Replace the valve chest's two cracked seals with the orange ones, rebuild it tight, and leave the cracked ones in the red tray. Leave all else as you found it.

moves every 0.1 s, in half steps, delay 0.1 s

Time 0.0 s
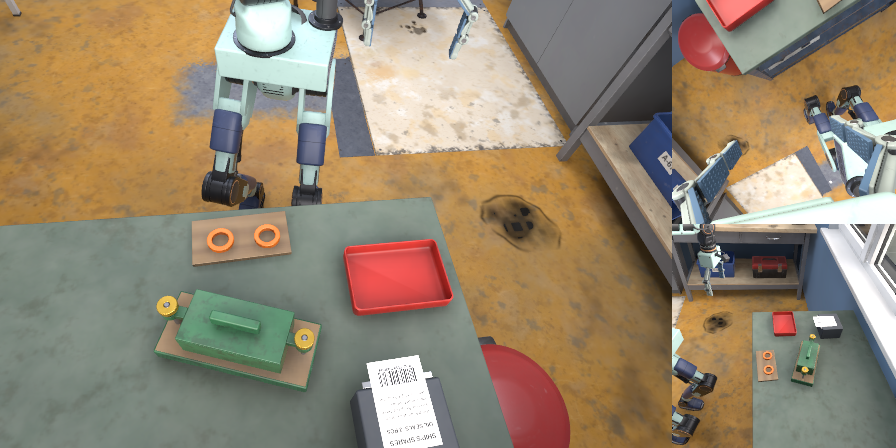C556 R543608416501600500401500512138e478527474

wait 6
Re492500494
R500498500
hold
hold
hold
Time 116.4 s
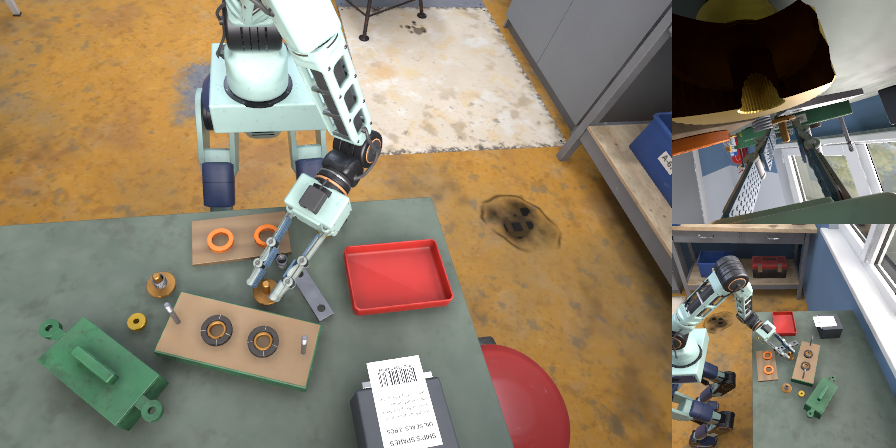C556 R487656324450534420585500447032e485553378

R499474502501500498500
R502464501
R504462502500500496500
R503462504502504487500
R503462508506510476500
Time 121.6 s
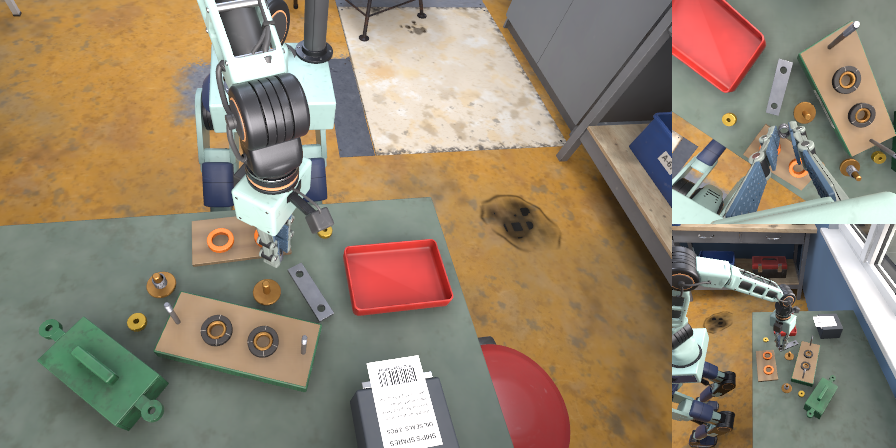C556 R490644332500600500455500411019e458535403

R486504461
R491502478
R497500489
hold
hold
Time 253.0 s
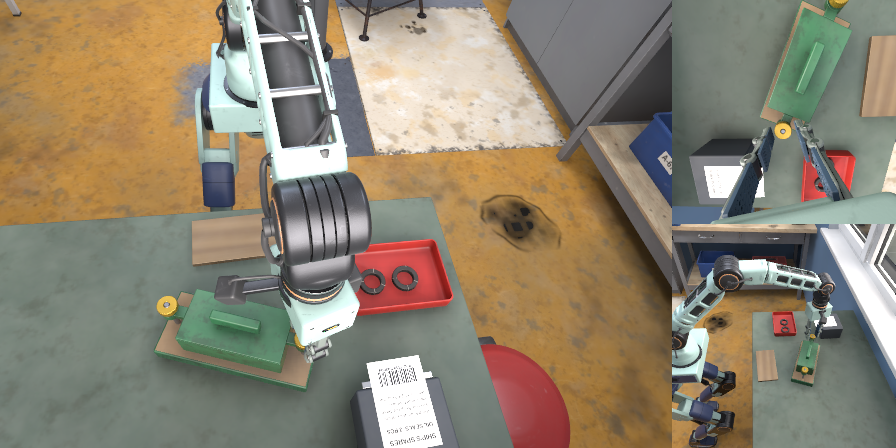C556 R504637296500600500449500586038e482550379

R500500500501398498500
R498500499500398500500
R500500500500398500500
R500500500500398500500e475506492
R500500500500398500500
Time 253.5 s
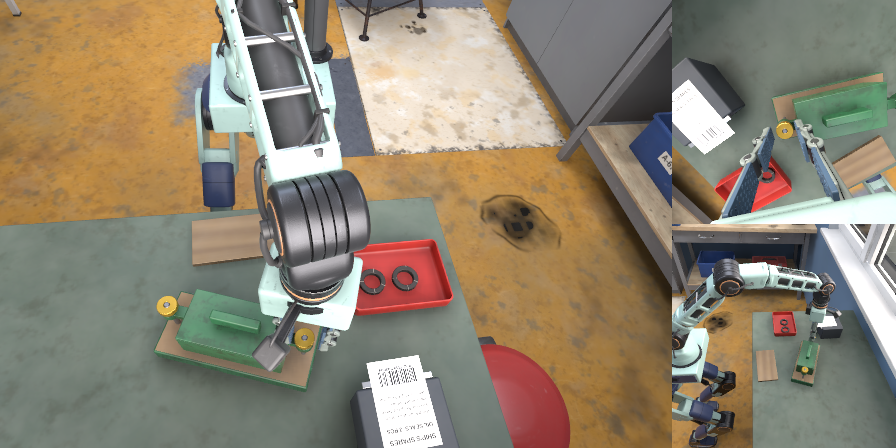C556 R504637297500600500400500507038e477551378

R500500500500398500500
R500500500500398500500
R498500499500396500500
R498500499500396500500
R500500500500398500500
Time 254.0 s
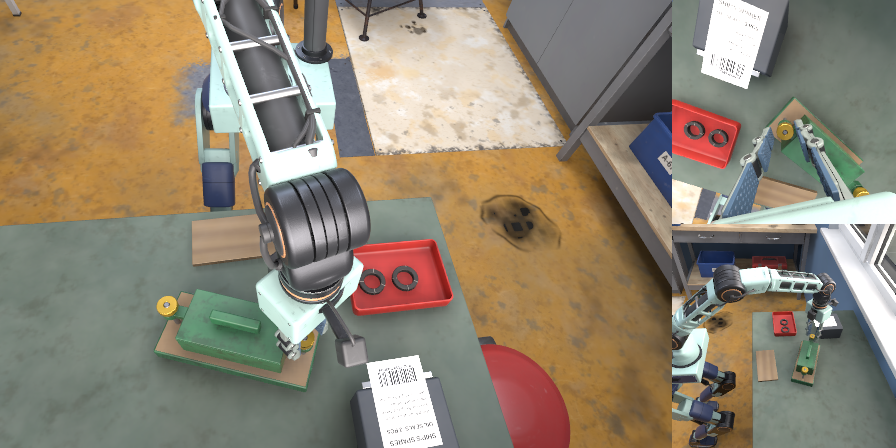C556 R504637297500600500438500421038e471553376

R500500500500398500500
R500500500500398500500
R500498500500396500500e474512489
R500500500500398500500
R498500499500402500500
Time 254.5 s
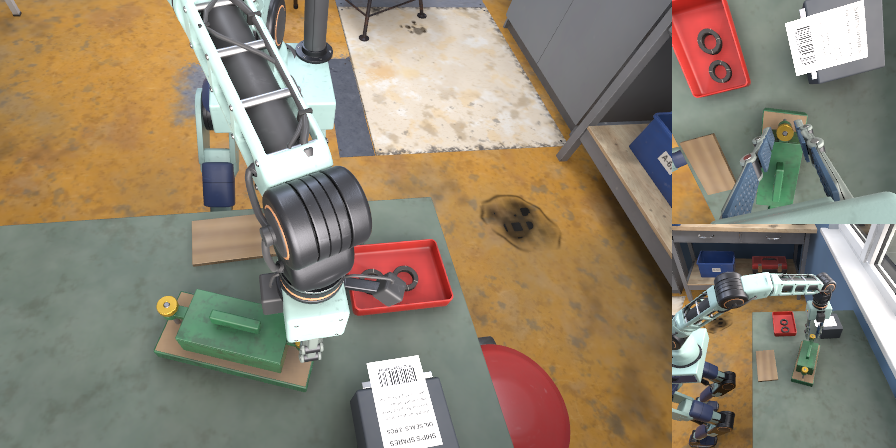C556 R504637297500600500529500404038e466555374

R500500500500434500500
R500500500500468500462
R500500500500488500500
hold
R500500500
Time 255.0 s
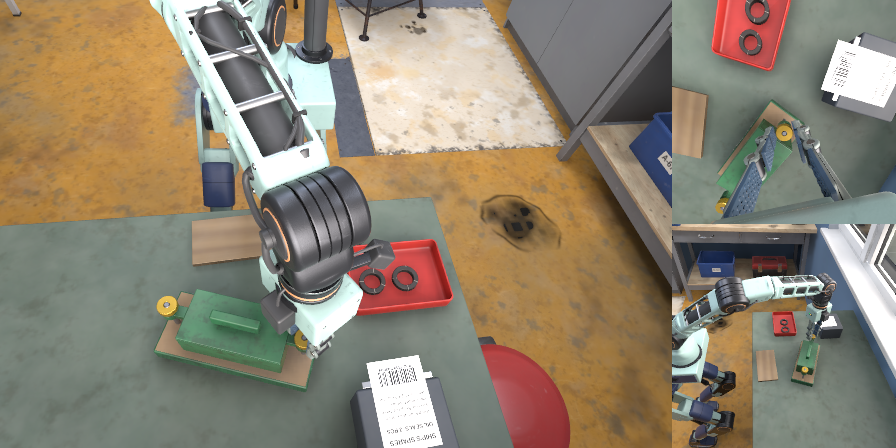C556 R504637297500600500566500425026e463557373

hold
hold
hold
hold
R500500500500544500500
R500500500500586500500
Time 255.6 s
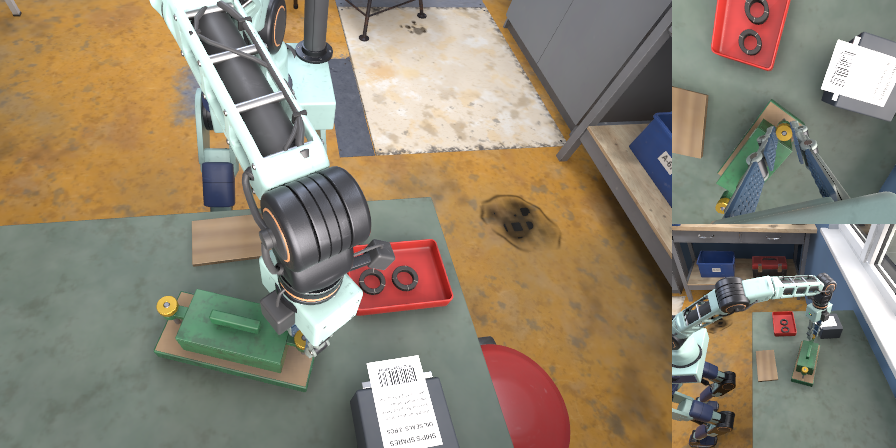C556 R504637296500600500566500425025e463557373

R502500501500602500500
R502500501500604500500
R501500503500604500500
R501502503500604500500
R501502503500604500500
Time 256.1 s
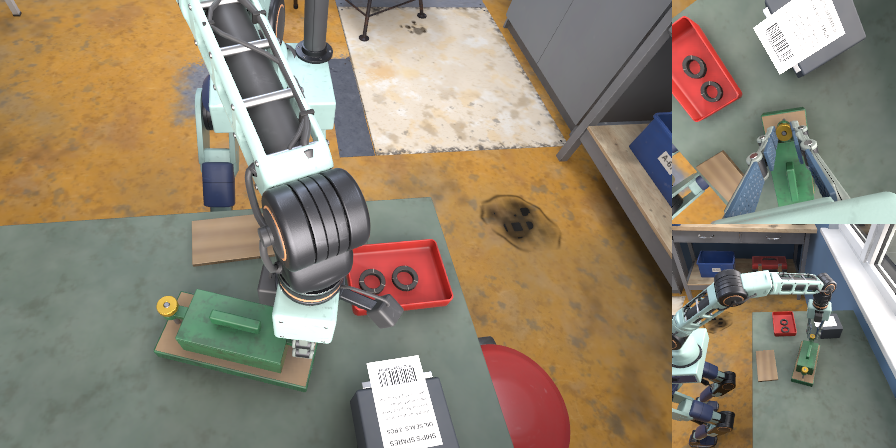C556 R504637296500600500482500402025e468554375

R503502504500604500500e515494506
R503502504502604501500
R502502505502604501500
R502502505500604500500
R504502506500604500500
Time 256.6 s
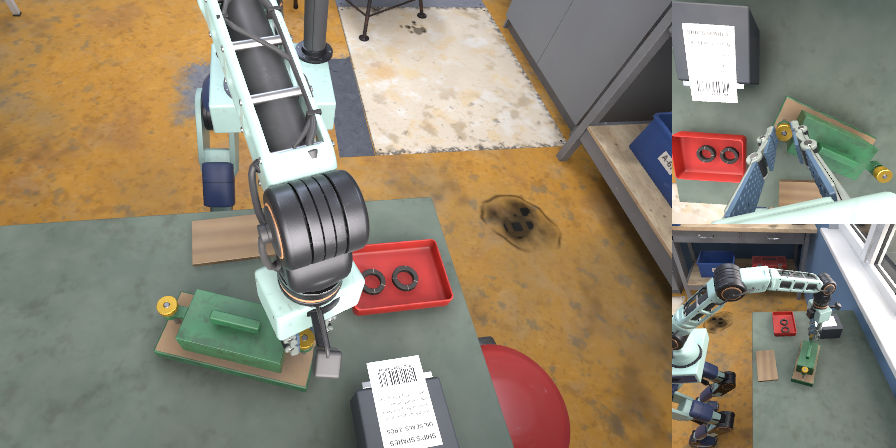C556 R504637296500600500408500461025e473552377

R504502506503604499500
R504502505503604499500
R506502505503604499500
R506504505500604500500
R506504505500604500500
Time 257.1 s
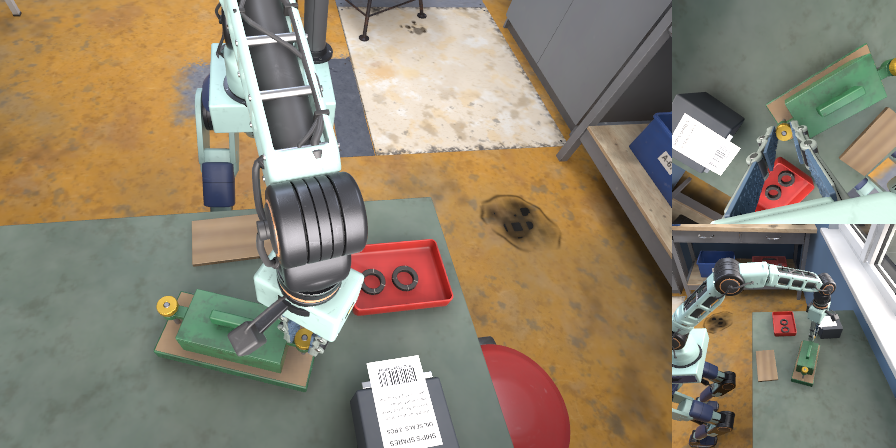C556 R503637296500600500416500555025e479551379

R506504505501604498500
R506504505501604498500
R508504506501598498500e514500503
R507504504501562498500e506500501
R505504503503524499500e503502499
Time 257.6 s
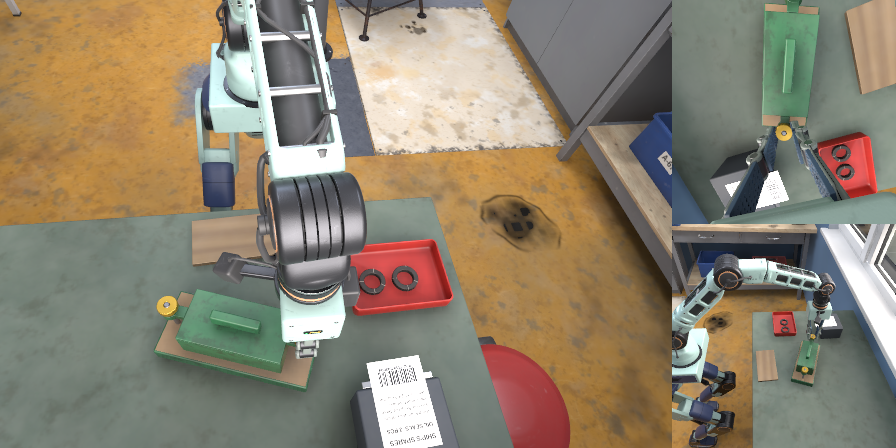C556 R503637296500600499495501600026e484550380

R504504505
hold
R504504505501502498512
hold
R501502503
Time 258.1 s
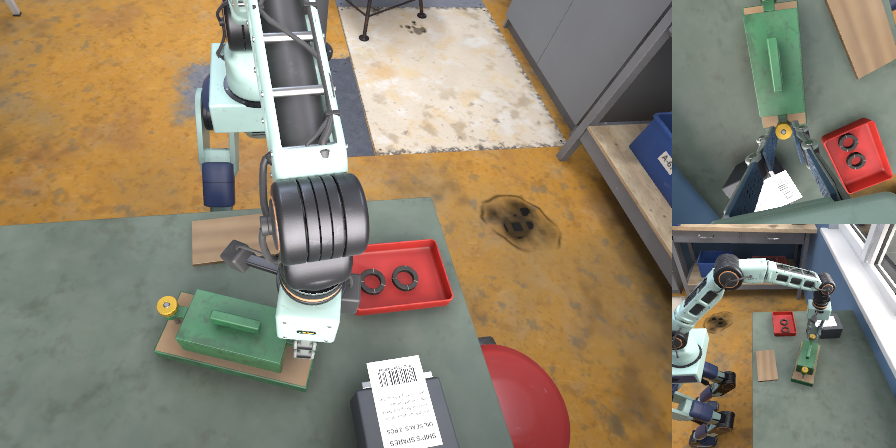C556 R504637296500600500506500600030e485550380

hold
R498498499
R500488500
R500476500502500501540
R500464504502500501540
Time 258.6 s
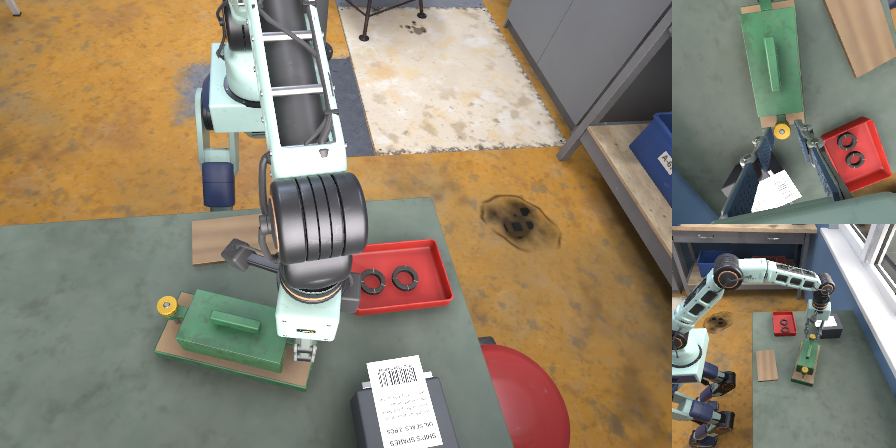C556 R504636297500600500506500600038e484550380

R498456508500500500540
R496440516500500500540
R494428526500500500540
R494430526500500500528
R495440522
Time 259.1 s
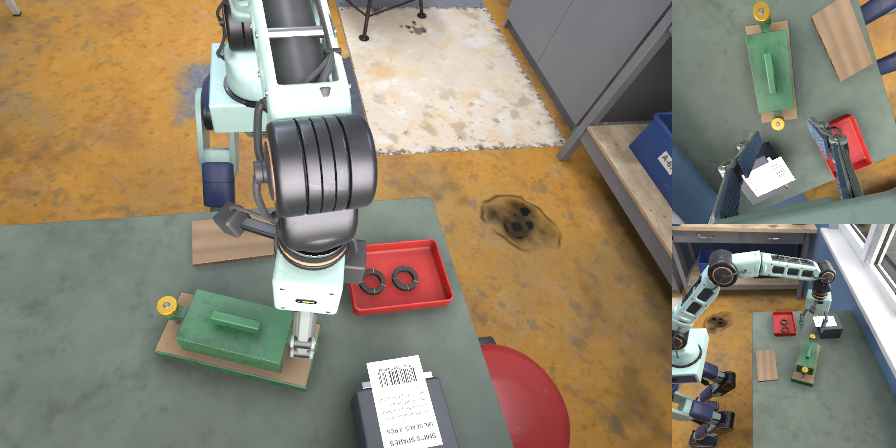C556 R503622300500600500506500600086e484546385

R497460514
R497478510
R498490504
R499496502
hold
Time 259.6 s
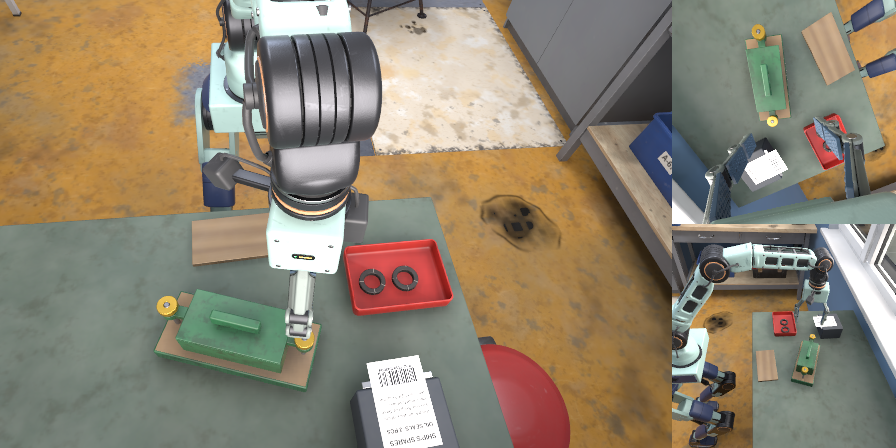C556 R502612304500600500506500600100e483543389

hold
hold
hold
hold
hold
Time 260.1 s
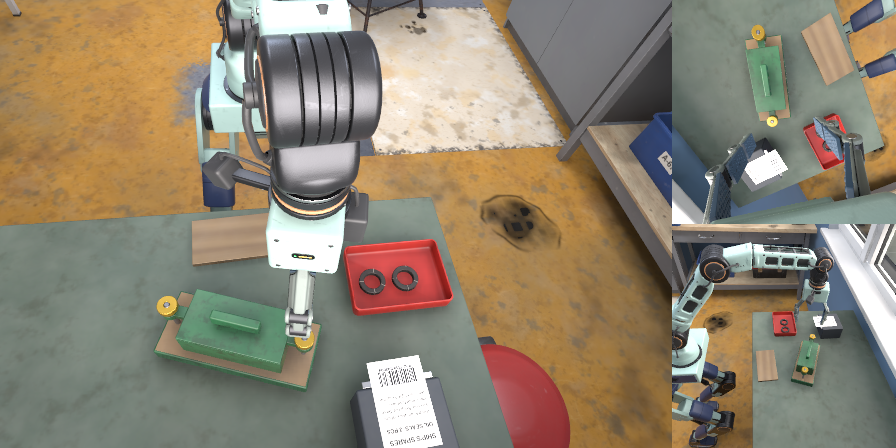C556 R502612304500600500506500600100e483543389

hold
hold
hold
hold
hold
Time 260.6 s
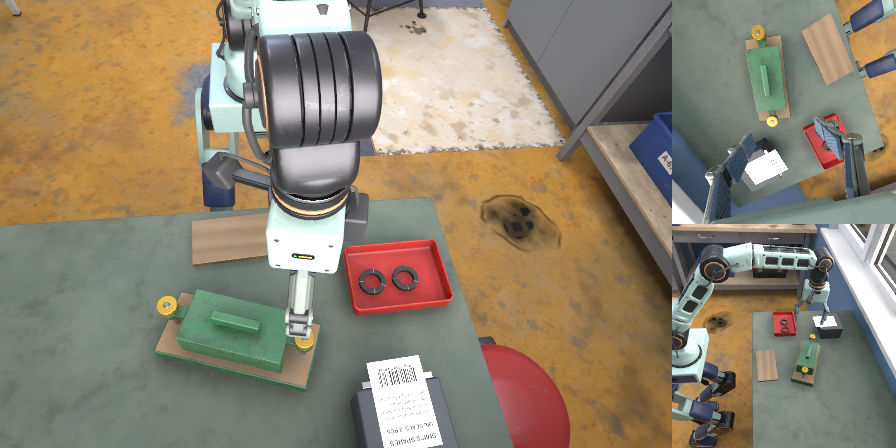C556 R502612304500600500506500600100e483543389

done
